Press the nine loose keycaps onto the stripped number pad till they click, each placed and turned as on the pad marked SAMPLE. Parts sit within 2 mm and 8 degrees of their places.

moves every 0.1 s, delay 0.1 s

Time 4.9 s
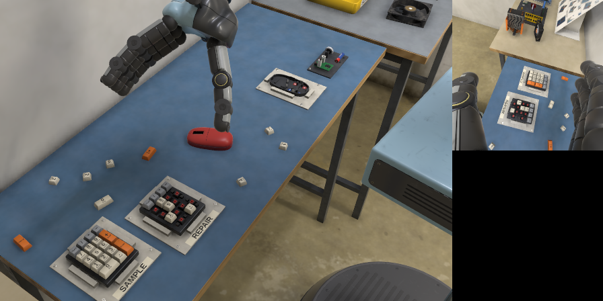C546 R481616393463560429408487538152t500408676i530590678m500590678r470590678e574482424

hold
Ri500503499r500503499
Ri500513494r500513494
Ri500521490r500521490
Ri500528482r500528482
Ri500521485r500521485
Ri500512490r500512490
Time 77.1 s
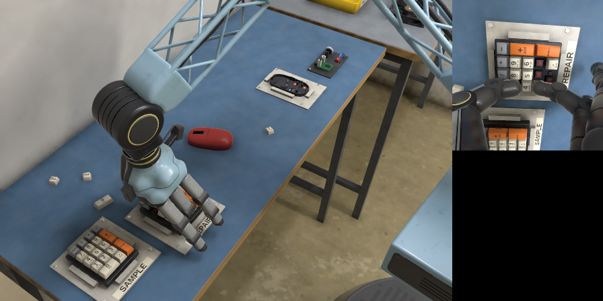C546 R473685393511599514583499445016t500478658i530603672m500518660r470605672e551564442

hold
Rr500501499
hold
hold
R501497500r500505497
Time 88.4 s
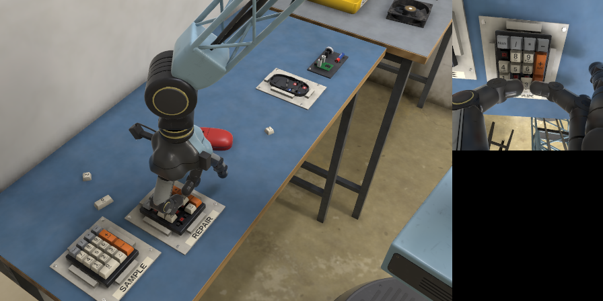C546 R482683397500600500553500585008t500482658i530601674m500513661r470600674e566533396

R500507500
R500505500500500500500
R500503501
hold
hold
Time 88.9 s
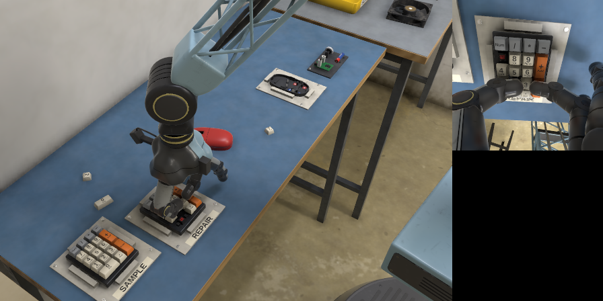C546 R482685397500600501553499585008t500481659i530601674m500513660r470600674e564534396

hold
R500500500
hold
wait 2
R500500500
hold
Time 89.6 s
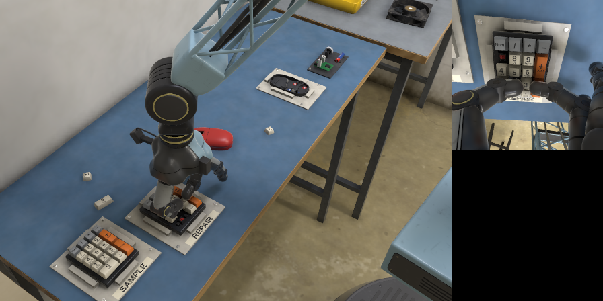C546 R482685397500600501553499585008t500481659i530601674m500513660r470600674e564534396

hold
hold
Rt500503498i500499500m500496499
Rt500501500i500499500m500499500
Rt500499500i500501500m500501500
Ri500501500
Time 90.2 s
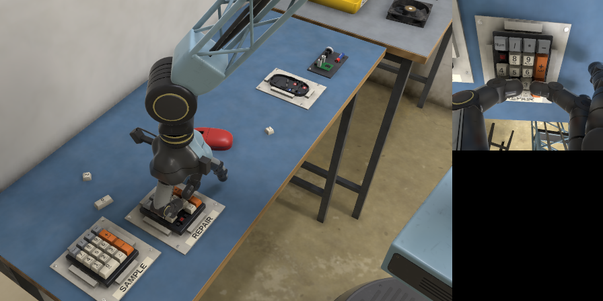C546 R482685397500600501553499585008t500481659i530600674m500513660r470600674e564534396

Rt500498500m500502500
Rt500498500
Rt500496500m500505500
Rm500506500
Rt500498500m500506501
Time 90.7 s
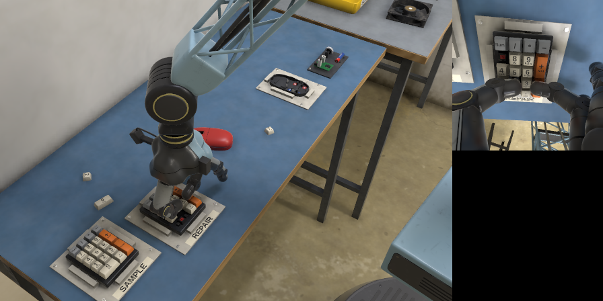C546 R482685397500600501553499585012t500479659i530601674m500514660r470600674e564534396

Rm500503501
hold
Rm500500501
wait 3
Re500501505
Re501501511
Re501502514
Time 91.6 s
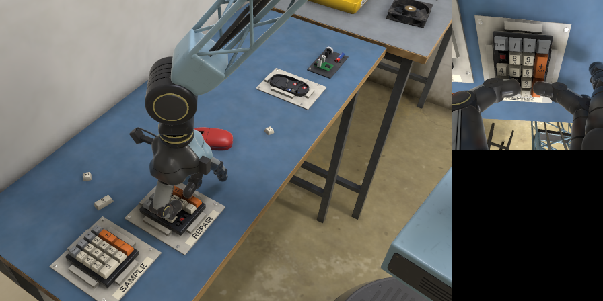C546 R482685397500600501553499585018t500477659i530601674m500518660r470600674e564534397

Rm500500499e501502514
Re501502514
Re500502514
Ri500509495m500501500r500509495e501502515
R500497500t500501499i500514491r500515490
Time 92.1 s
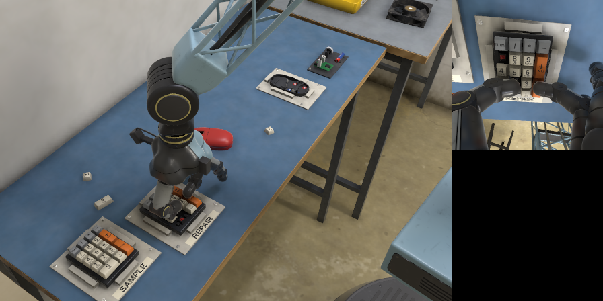C546 R482685397500600501553499585017t500477659i530601674m500518660r470600674e565535404

R500494500i500518487r500516490
R501493501502500501500t500502499i500515489r500515490
R502495503505500503500i500511491r500510492
R503498507509500507500r500507494e511491487
R504499510514499511500e514488482
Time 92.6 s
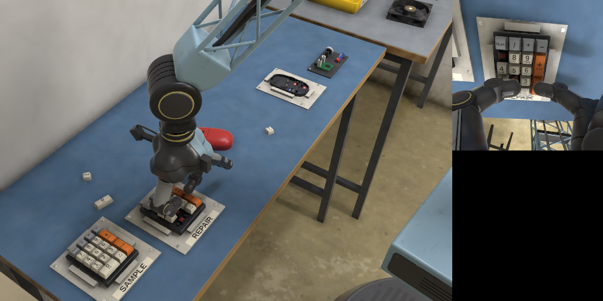C546 R482683398499600503553498584017t500478658i530621660m500519660r470620661e567534404

R505500511516499513500e514488477
R503501508513499511500i500501499e509491477
R502503504509499508500e504496483
R500507502
R499509499
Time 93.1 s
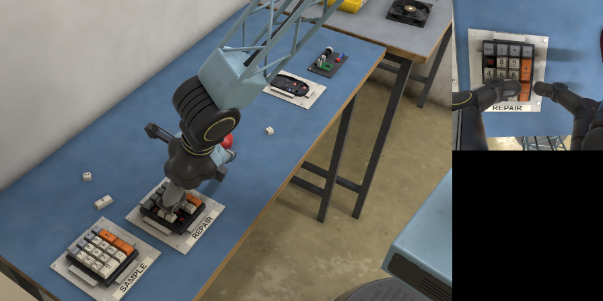C546 R483683403481595523553490584016t500479658i530624657m500519660r470624657e572530395

R498510498
R499510499501500500500t500498502e491505502
Rt500496504
R500507501
Rt500494506
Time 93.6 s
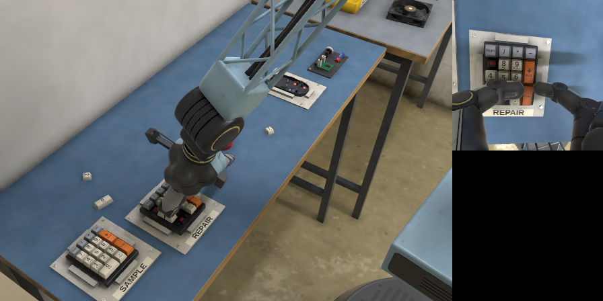C546 R482685402479595525553490584012t500483654i530624657m500519660r470624657e570531395

Rt500493507
Rt500490508m500501500
R501503501t500489509m500502501
R500496500t500487509m500502500
R499493500t500487509
R496494500500501499500t500488507
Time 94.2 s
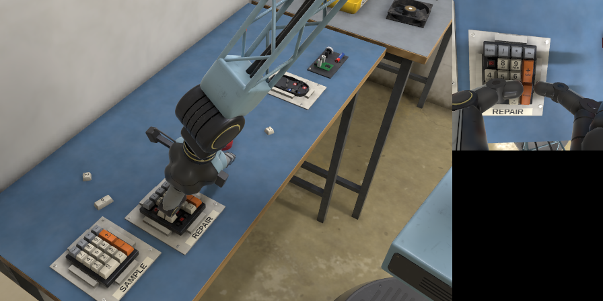C546 R482684402480595524553490584016t500480657i530624657m500520660r470624657e571530396

R489494504499505498500
R477492508497510497500t500496501
R461491513495516497500t500503497
R449492518493521496500t500507495
R442495521491524496500e460533526
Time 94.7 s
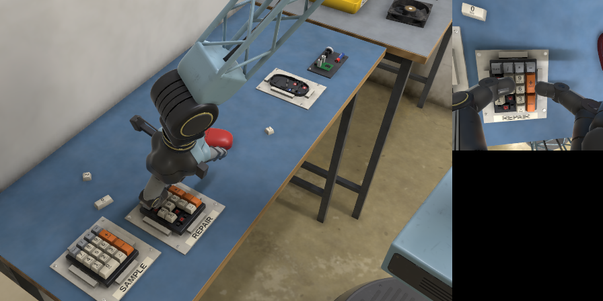C546 R474680405486596523563491577027t500470663i530625657m500521660r470624657e566533399

R440498522490525496500t500505497e457539527
R441503523490525497500e457543525
R442508522490524498500t500502499e458546521
R446513520491522499500e461547519
R452516519492520501500e465545515
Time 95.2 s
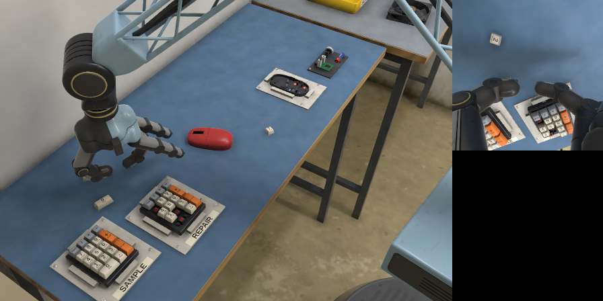C546 R445680415500599510589495544021t500476658i530625657m500521660r470624657e545553411

R463515514494516501500e474535506
R477511509496510502500e483521499
R489505504498505502500e492509497
R496501502
hold
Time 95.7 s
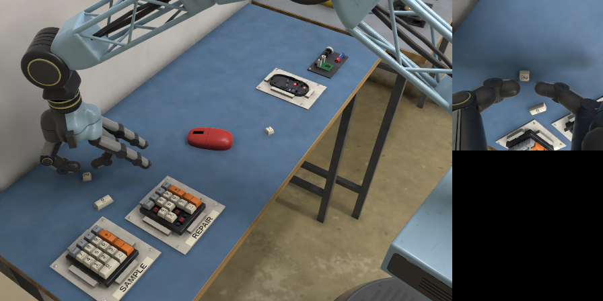C546 R429686421501600500598499522020t500477658i530625657m500521660r470624657e533569413

hold
hold
R500505500500499500500
R500510500
R499513499
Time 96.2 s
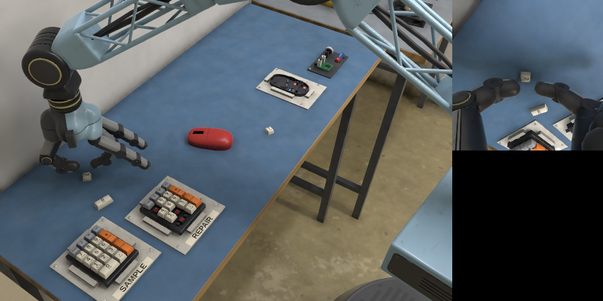C546 R428687421501600500598499522020t500477658i530625657m500521660r470624657e533569413

R499512499500499500500
R499510500
R500509501
R500507500
R500506499
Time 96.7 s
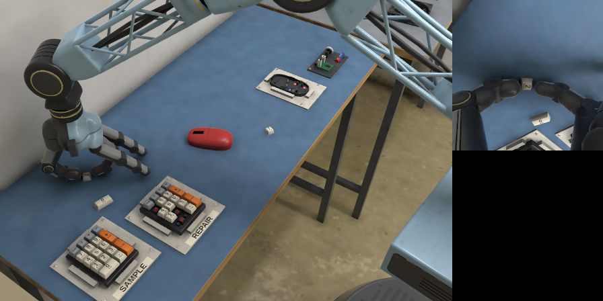C546 R428693421501600500597499523020t500477658i530625657m500521660r470624657e531572414

R500503500
hold
hold
R501498500t500502501m500497501
R501495500t500504501m500496501
R501494500m500495500
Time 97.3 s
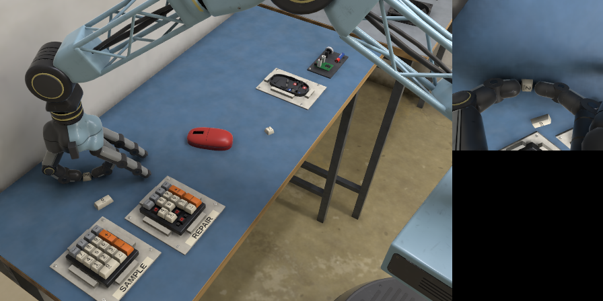C546 R428693421501600500597499523018t500478658i530625657m500520660r470624657e531572414

Rt500504500m500495500
R500499501t500504500m500495500
Rt500504500m500495500
Rt500504500m500495500
Rt500500498i500499501m500497498
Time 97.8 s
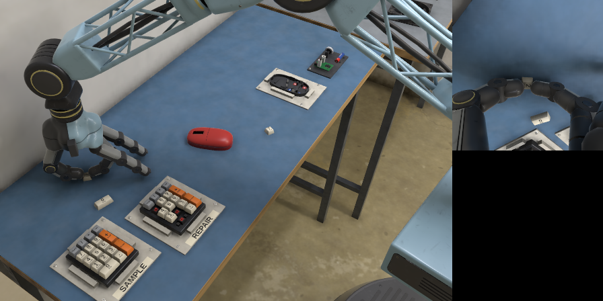C546 R428692421501600500597499523008t500483659i530625657m500514661r470624657e531571413

Rt500502497i500493506m500494496r500494505
Rr500493506
Rt500504498i500492506m500494497r500492506
Ri500492506r500492506
Ri500492506r500492506
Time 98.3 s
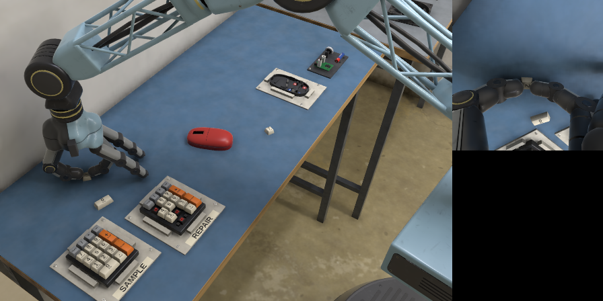C546 R428692421501600500597499523008t500482658i530617663m500513660r470617663e531571413

R501499500i500492505r500492505
R501496499500499501500i500492505r500492505
R504491498500495501500i500492505r500492505
R509485495500488500500i500492505r500492504
R516479491500479500500
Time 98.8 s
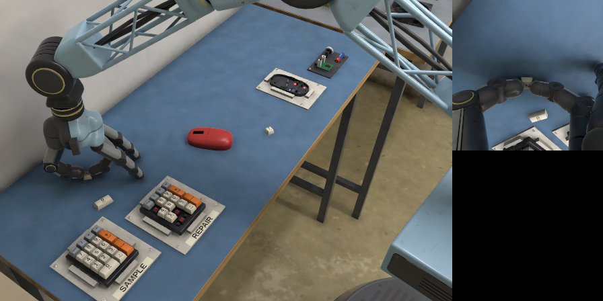C546 R429690420500600500596500528008t500482658i530606671m500514660r470605671e532570413

R523476487500470500500e522474507
R527476485500464500500e525472509
R530480485500461500500e526474509
R530486483500461500500i500498501r500499501e524477509
R531491483500460499500
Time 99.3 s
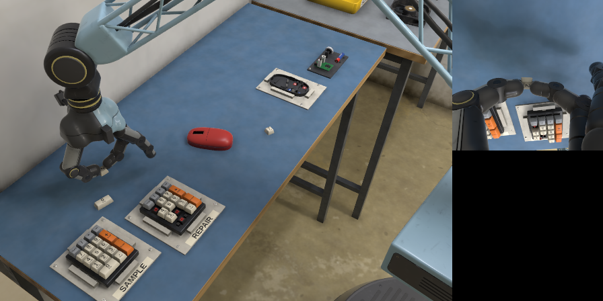C546 R441680413500600501566500575008t500482658i530601673m500514660r470601673e543557416

R531496484500460499500
R531499483499460499500
R531500483499460499500
R531499483499460500500e519490513
R531500483500460500500e518491513
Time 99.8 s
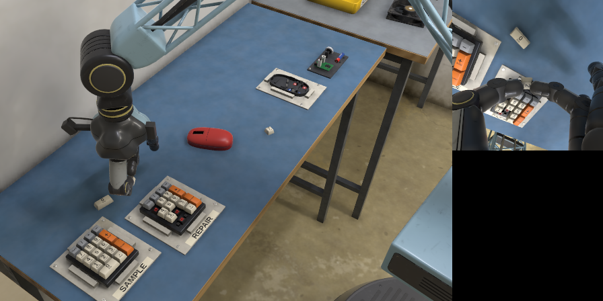C546 R457678405500600501501499600008t500482658i530600674m500514660r470600674e554548420

R531500483500460500500e517492512
R531501483500460499500e515493511
R530503484499460499500
R528503485499463499500
R525505487500468499500
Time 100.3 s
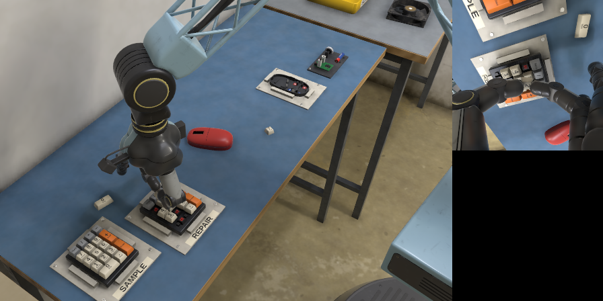C546 R472679397499600500436499577008t500482658i530600674m500514660r470600674e563544426

R518505490500477499500
R510505495500487499500
R504503499499495500500
hold
R501500500
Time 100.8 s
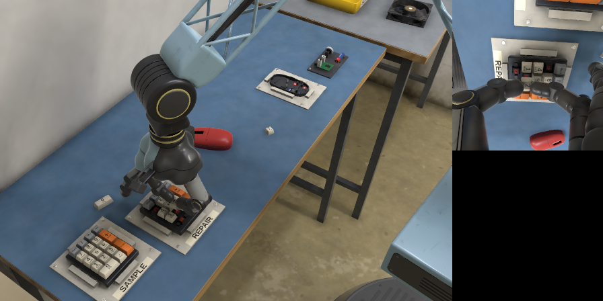C546 R478681393499600500416499555008t500482658i530600674m500514660r470600674e565543428

hold
hold
R500504500
R500507500
R500509500
R500508500e495506504
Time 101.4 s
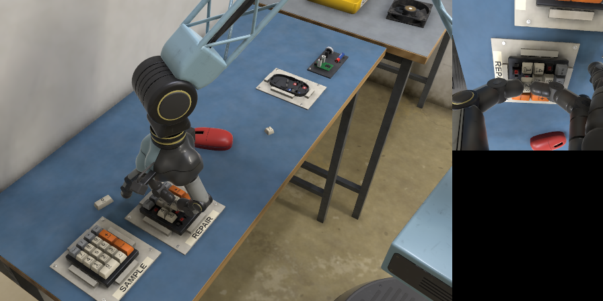C546 R478683393499600500416500555008t500482658i530600674m500514660r470600674e564544429

R500506500
R500505501
hold
hold
hold
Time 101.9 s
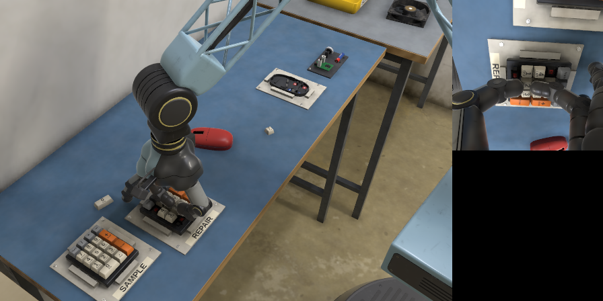C546 R478685393499600500416499555008t500482658i530600674m500513660r470600674e563545430

Rt500502499m500497499
Rt500500499m500499500
Rt500499500m500501500
hold
Rt500498500m500502500
Rm500503500
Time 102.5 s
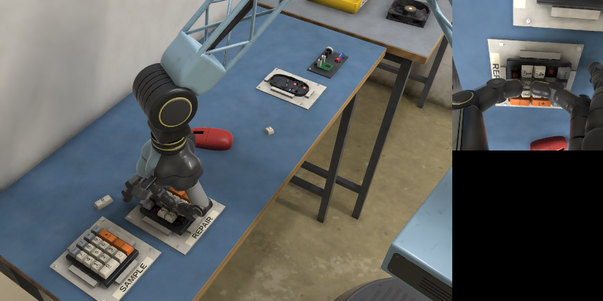C546 R478685393499600500416499555009t500481658i530600674m500514660r470600674e563545430

Rt500496500m500506500
Rt500497500
Rt500498500m500505501
hold
hold
hold
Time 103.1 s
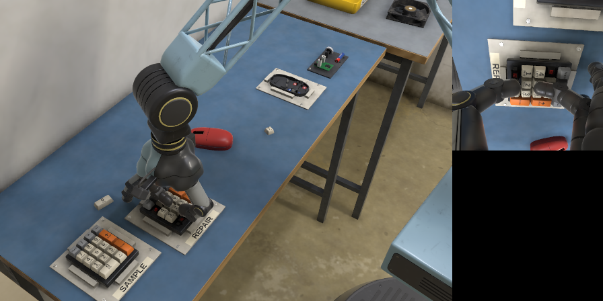C546 R478685393499600500417499555018t500478658i530600674m500520660r470600674e563545430

R500496500
R500492500
R498492501498500502500i500507496r500507496
R496495502496500506500t500501500i500516490m500499500r500514491
R492499504491499512500i500516490r500519488
R489499505488499516500i500516489r500517488
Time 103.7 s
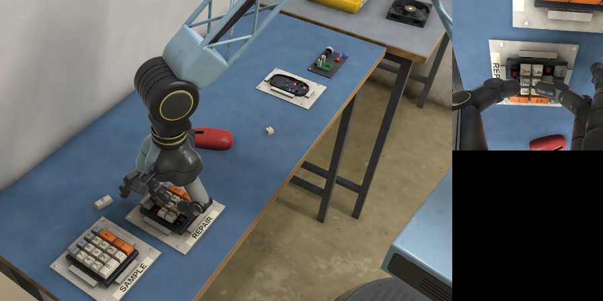C546 R477683393496600498417498555019t500478658i530606671m500520661r470605671e566544431

R490501505489499515500i500511491r500512491
R493503503492499511500i500508493r500507495
R497507499r500504497
R501509499i500505496
R502509497
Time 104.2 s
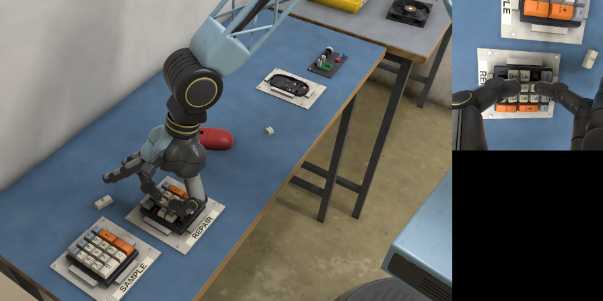C546 R473684394477596483417489554017t500479658i530620661m500520661r470624657e573544440

R502509498
R501508499
Rt500496504
Rt500495505
Rt500494505
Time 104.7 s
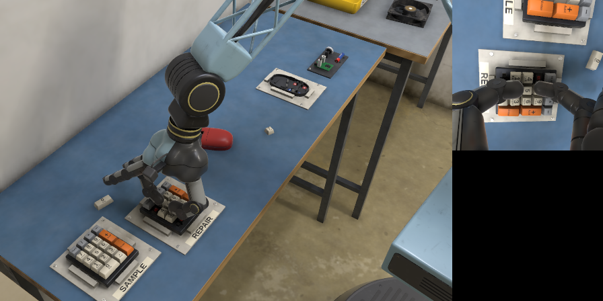C546 R474685393477596483417489554014t500482655i530623659m500519660r470624657e572545439

Rt500494506
Rt500493506
Rt500492507
hold
R500507500t500491507e497497491
Rt500490508e496493483
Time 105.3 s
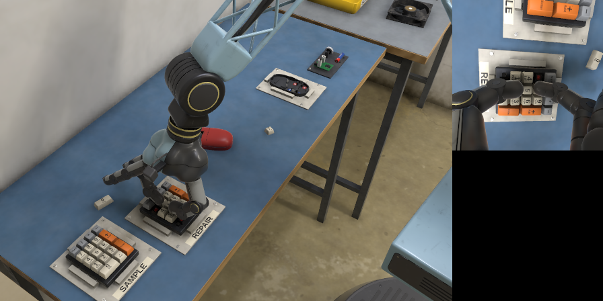C546 R474685394477596483417490554014t500482655i530623658m500519660r470624657e572544439

Re495491479
Rt500489508e495492480
Rt500488509e495492480
Re495493480
Rt500488509e495494480
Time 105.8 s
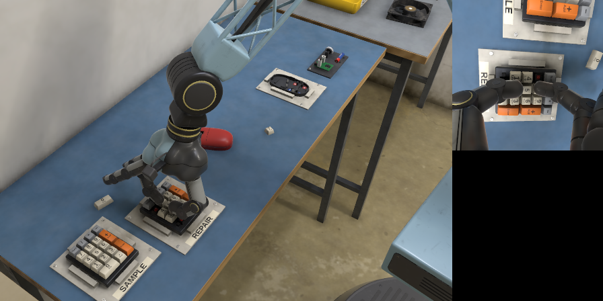C546 R474685394477596483417490554014t500481656i530623658m500519660r470624657e571541431

Rt500487509e495495480
Rt500487509e495495481
Re495495482
Rt500486509e495496482
Rt500486509e495496482
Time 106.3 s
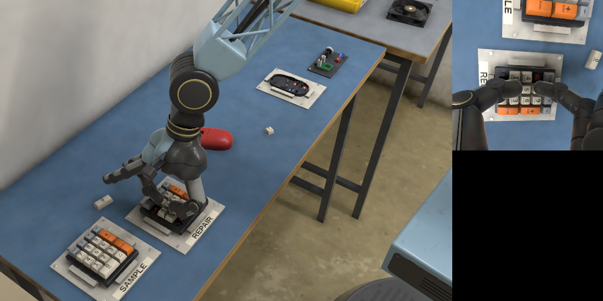C546 R473685394477596482417490554015t500480657i530623658m500519660r470624657e570537423

Re494497482
R501509499500501501500t500486509e494497483
Rt500485509e495498483
Re495498484
Re494499484
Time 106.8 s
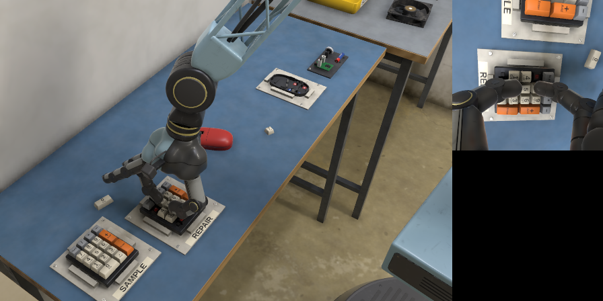C546 R473684394477596482417490555016t500479658i530623658m500519660r470624657e569535415

Re494499484
Re494500484
Rt500485509e494500484
Re494500485
Re494500485
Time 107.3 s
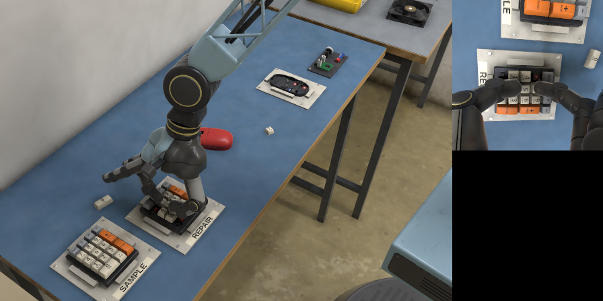C546 R473684394477596482417490555017t500479658i530623658m500519660r470624657e568534407

Re494501485
Re494501485
Re494501485
R502509498t500484508m500501500e495501486
R503504498e500499493
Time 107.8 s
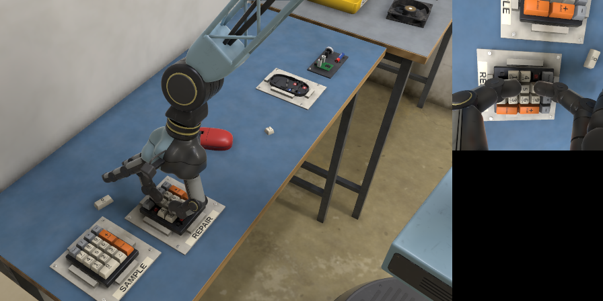C546 R473684394477596482417490555017t500479658i530623658m500519660r470624657e567533397

R503498498i500502498e505497498
R503496499
R504496501500500502500t500489505
R510495509499501505500t500494502
R518493518498503509500t500498500e524488514
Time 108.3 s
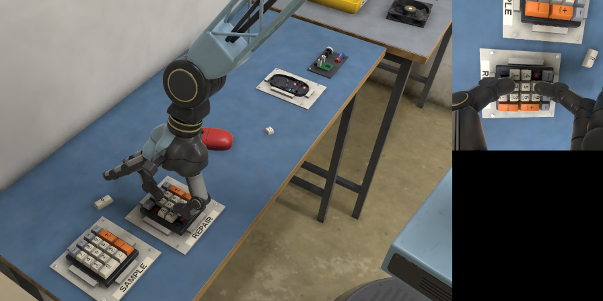C546 R474682394476596482417489555028t500468664i530623659m500520661r470624657e569531397

R523493525497504510500t500506497i500503497e528487516
R524495525498504510500t500511494e527489518
R523497526498503509500t500511494e525492520
R527498530498504507500e524492516
R531498536499506505500e525493513
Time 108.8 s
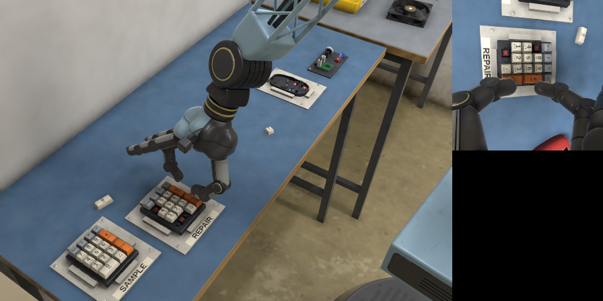C546 R484679405461590481423479560023t500473660i530622659m500520661r470624657e582526405

R535500540500508503500e525493510
R538500543500509500500
R538500543501509498500
R537500544501509496500
R537501543501509495500
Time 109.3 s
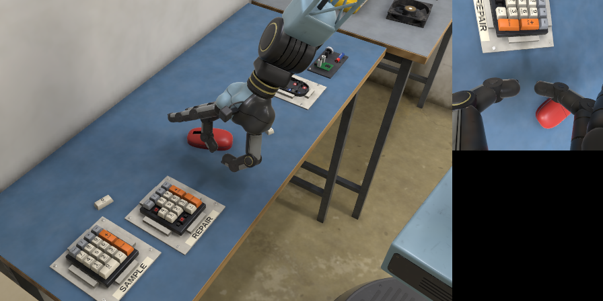C546 R501679425455588487432476569020t500477658i530622659m500520661r470624657e594523409

R537502544501509494500
R536505542501509491500
R535509541500510487500
R530514538499509485500
R526516535498508483500
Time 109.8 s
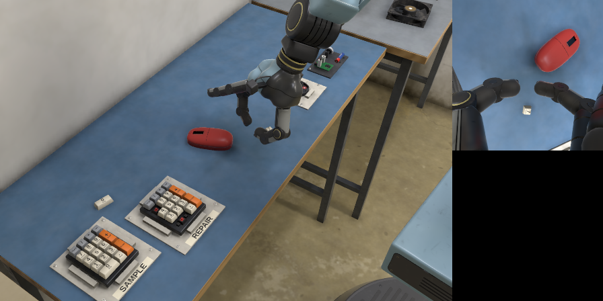C546 R520680447464593494442483579020t500477658i530622659m500520661r470624657e597521409

R521514527498506485500
R513510518500504489500
R507505509501502494500
hold
hold
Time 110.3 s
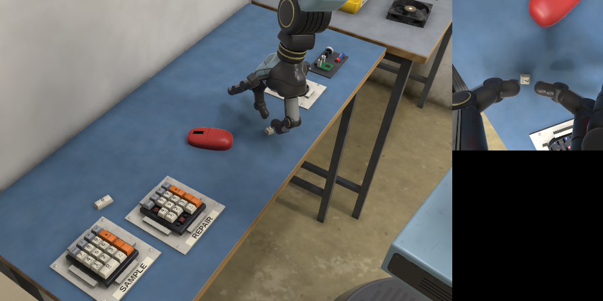C546 R529686459482598494448496585020t500477658i530622659m500520661r470624657e588525411

R499501500
R499505499
R499510498500501500500
R499512498
R498512498
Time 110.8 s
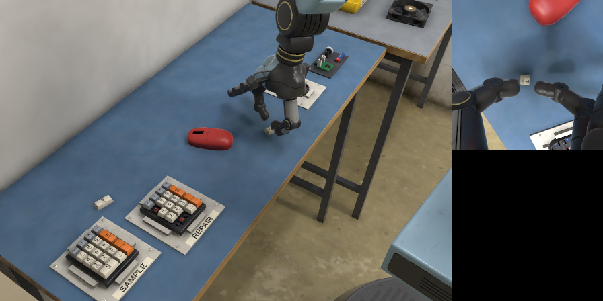C546 R529688459483598494448496585020t500477658i530622659m500520661r470624657e587526412

R499510499500501500500
R499509499
R500507499
R500505499
R500503500
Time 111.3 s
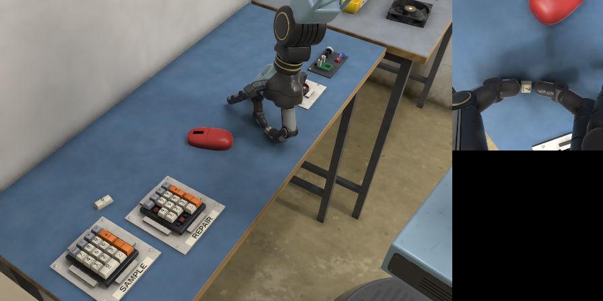C546 R528693458483598494449496586020t500477658i530622659m500520661r470624657e583528415

hold
Rm500501500
R500501500t500500501
Rm500501500
R500500500t500501501i500502498m500496500
R500496500499500499500t500504501m500495500
R500495500498500499500m500495500
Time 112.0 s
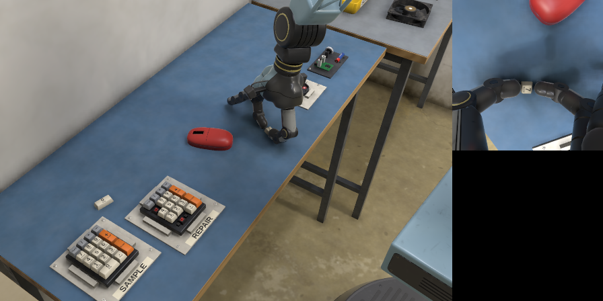C546 R529693458483598494449496586018t500478658i530622659m500519660r470624657e583528415

Rt500505500i500503497m500495500
Rt500504500m500495500
Rt500504500m500495500
Rt500500499m500499499
Rt500501498i500502499m500496497r500497503
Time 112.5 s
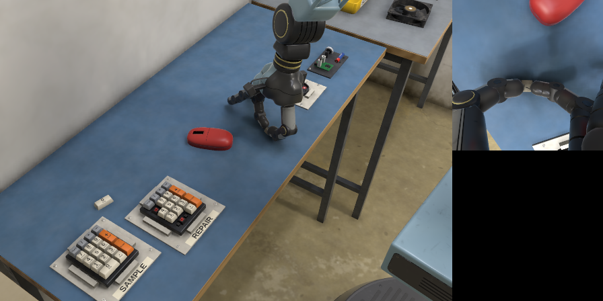C546 R529692458484598493449498586009t500482659i530621660m500514661r470624657e583528414

Rt500502497i500497502m500495496r500493506
Rt500503498i500494505m500494497
Ri500492506r500492506
Ri500492506m500495498r500492506
Rr500492506
